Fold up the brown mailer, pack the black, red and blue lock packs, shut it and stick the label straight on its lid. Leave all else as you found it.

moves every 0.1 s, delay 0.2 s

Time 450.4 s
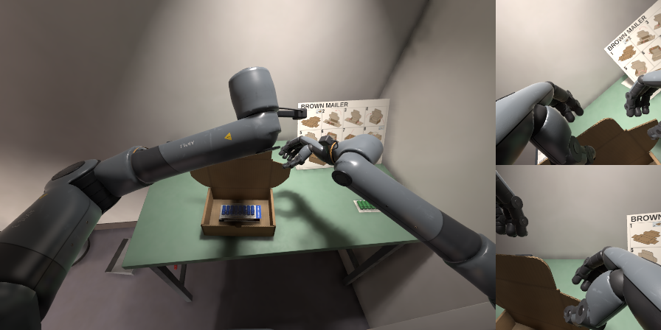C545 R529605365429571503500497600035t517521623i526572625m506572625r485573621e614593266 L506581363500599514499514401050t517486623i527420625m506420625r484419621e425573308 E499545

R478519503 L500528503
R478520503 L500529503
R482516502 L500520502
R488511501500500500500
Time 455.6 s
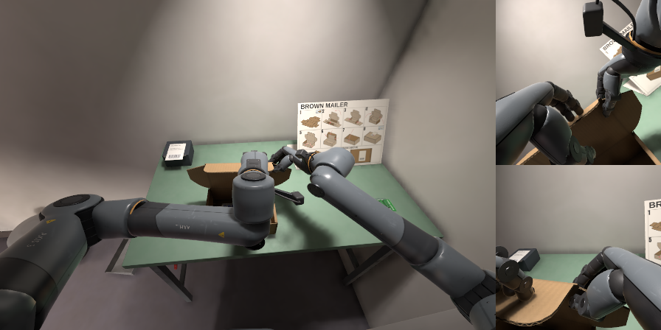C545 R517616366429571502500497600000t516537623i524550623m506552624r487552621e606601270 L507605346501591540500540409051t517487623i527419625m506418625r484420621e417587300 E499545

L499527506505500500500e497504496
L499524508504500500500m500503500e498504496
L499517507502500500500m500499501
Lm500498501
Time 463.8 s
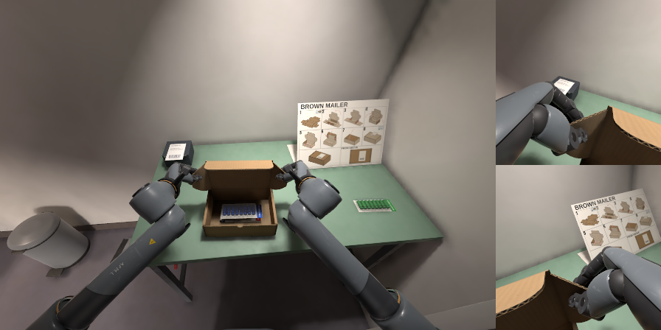C545 R526619362445569547563497578000t517538623i524552625m506552624r487551621e585622251 L457620359551569551569504427000t517461623i524448624m506447624r487448621e404616244 E499545

R492506497499518501500 L509505499499482499500
R492506498499517501500 L508505500499483499500
R494505500499510500500 L506505501499490499500
R497505501498504500500
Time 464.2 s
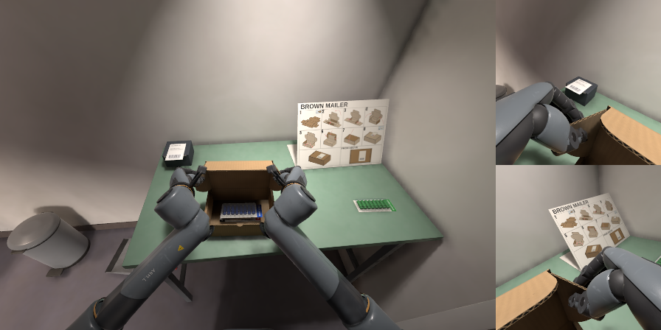C545 R524620360459568561581497558000t517538623i524552625m506552624r487551621e572626250 L459620358536568563586503448000t517461623i524447624m506447624r487448621e416622246 E499545

hold
hold
R497505500t504526489i499484493m500493497 L504504501t503476490i499512495
R494505499t503522491i499486494m500494497r500496498e502500500 L507504499t503480492i499510495m500506496
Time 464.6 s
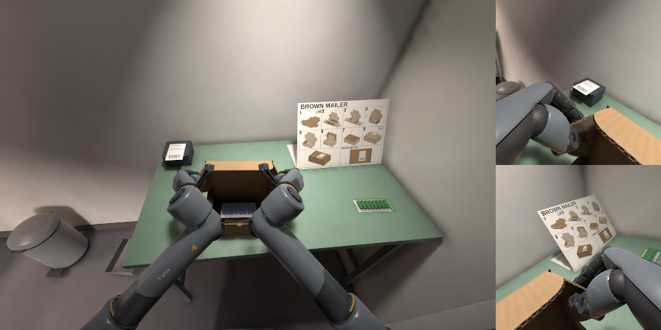C545 R523620359465568564587498550000t517538623i524552625m506552624r487550621e568627251 L460620357531568566590502456000t517461623i524447624m506447624r487448621e421624247 E499545

R492505498t503519493i499487495m500495498 L509505499t502483493i499509496
R490505498499499500500t503517494i499488495m500496498 L510504499t502485494i499509496m500505497r500503499
R489505499t502516494i499488495r500498499 L510504499499500500500t501487495i499509497e503501504
R488505499t501514495i499487495m500497499r500501500 L511504500t501488496i499509497m500504498r500501500e502501504
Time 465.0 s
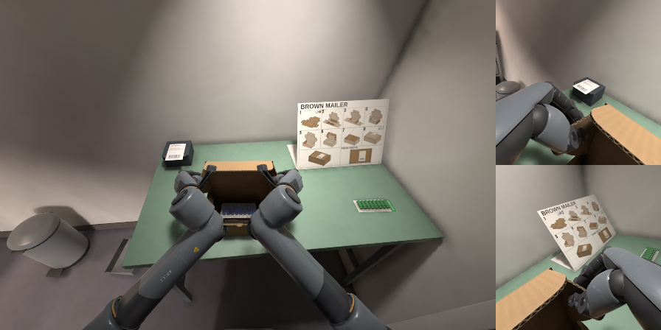C545 R522620358465568564587498549000t517538623i524553625m506552624r487549620e568627251 L462620356530568566590502457000t517461623i524445624m506448623r487450621e421624247 E499545

R487506499501499500500t500513495i499487495r500501501 L512505500501501500500t500489497
R487507497503498501500t500512496i499486495 L512506498503502499500m500503499
R489509493503495501500t499511496 L510509494503505499500t498490496
R491512491503492500500t499512496 L508511491504507500500i499512496
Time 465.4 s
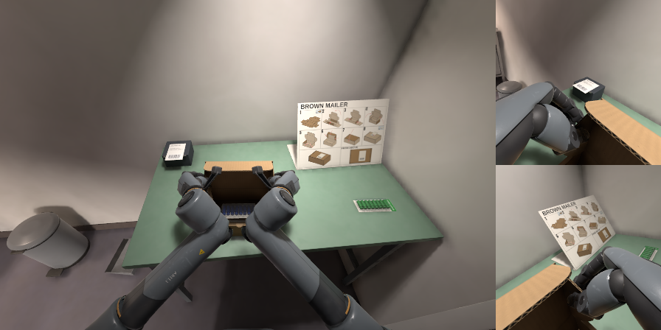C545 R520620357466567566588497548000t519539623i524557626m506552625r487548620e566627251 L464620355529568568591503458000t519461623i524442625m506447624r487452620e422624248 E499545

R492514491504492500500 L507513491505508500500t499489496m500504498
R492515491505492500500m500495497r500499500 L507514491505508500500
R492516491505492500500 L507516492505508500500i499513496
R492518492505492500500 L507517492505508500500
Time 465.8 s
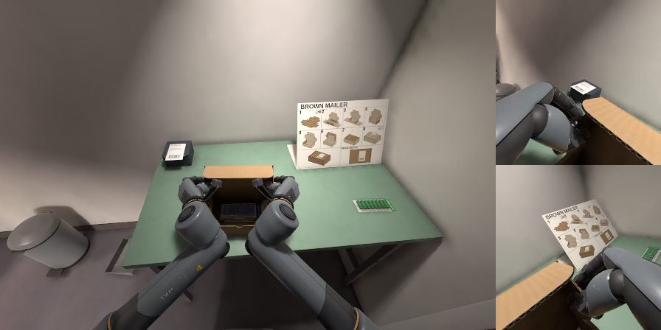C545 R519622353464562569585493552001t520540623i525560627m506554626r487548620e571627246 L465622352531562572589508455001t519460623i525440626m506446625r487452620e418624241 E499545

R492519492505492500500 L507518493505508500500t499490496
R492520493504491500500 L507519494504508500500
R492520494504491500500 L507519495504508501500e487493491
R492520495504492500500 L507518495504507501500e487492493
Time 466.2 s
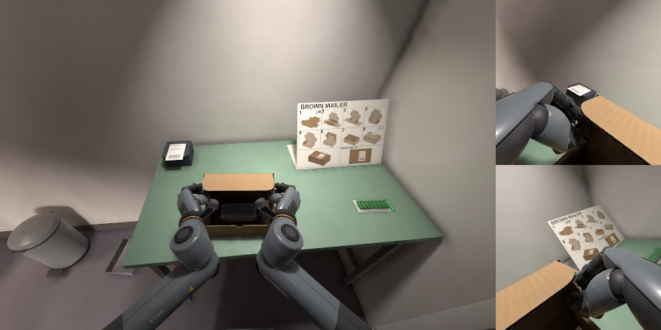C545 R520625349460554574582485555002t519540623i525561627m506555626r487547620e578625238 L465625347535554577586515451002t519460623i525438626m506445625r487452620e413621233 E499545

R495517497502493500500 L505515497502506500500e490493494
R497512499 L502511499500505500500e492495496
R497509501498496500500 L502508501e495497498
Le497499500
